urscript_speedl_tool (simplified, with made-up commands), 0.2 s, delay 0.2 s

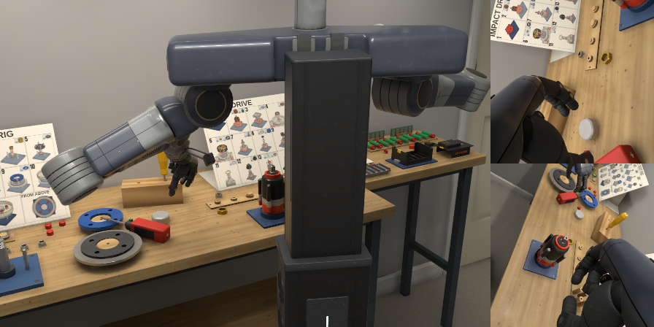R 268 437 1532, 1 100 -1, -98 0 -18, 7, tips 18 31 106, 18 63 108, 6 44 74, -10 40 66, -21 39 59. L -193 583 1369, -33 93 15, -39 0 -92, 56, tips 15 -11 125, 24 -82 125, 6 -82 125, -9 -40 66, -21 -39 59. Base. Camera 743, -1 36 93, 100 2 0

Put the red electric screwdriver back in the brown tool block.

right: speedl(in_tool([-0.002, 0.001, 0.001, 0.00, 0.00, 0.00]), a=5)
right: rq_move(236)
right: set_thumb([0.000, 0.000, 0.000])
right: set_index([0.000, 0.000, 0.000])
right: set_middle([0.000, 0.000, 0.000])
right: set_ring([0.000, 0.000, 0.000])
right: set_little([0.000, 0.000, 0.000])
left: speedl(in_tool([-0.012, 0.038, 0.132, -0.01, -0.05, 0.01]), a=5)
left: rq_move(107)
left: set_thumb([0.000, 0.000, 0.000])
left: set_index([0.000, 0.000, 0.000])
left: set_middle([0.000, 0.000, 0.000])
left: set_ring([0.000, 0.000, 0.000])
left: set_little([0.000, 0.000, 0.000])
set_base([0.000, 0.000, 0.00])
